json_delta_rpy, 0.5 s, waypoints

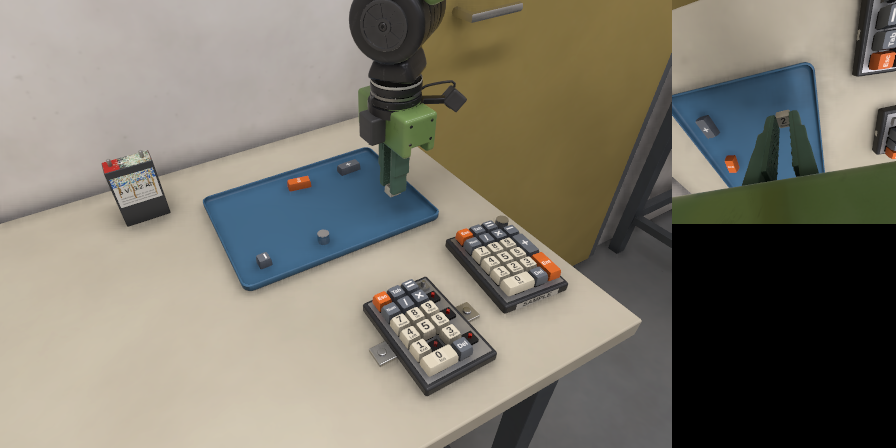R 752 -116 42, 0 0 -100, -70 72 0, 15. Base. Camera 655 434 452, 24 -72 -65, -96 -28 -5

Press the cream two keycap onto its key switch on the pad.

{"arm": {"position": {"x": -40.4, "y": 101.9, "z": 7.0}, "rotation": {"roll": -0.2, "pitch": 0.0, "yaw": 38.5}, "grip": 0.00}, "base": {"forward": 0.1, "left": 0.0, "turn_left": 0.0}}
